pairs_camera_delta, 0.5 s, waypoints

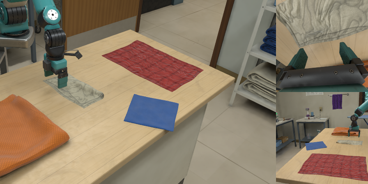R -342 -55 1398, -12 82 56, 67 48 -57, 94. Camera 823, 12 -83 -55

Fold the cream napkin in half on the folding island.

position x=+108 y=+58 z=-59 rotation rx=-1.9 ry=+14.6 rz=+10.3
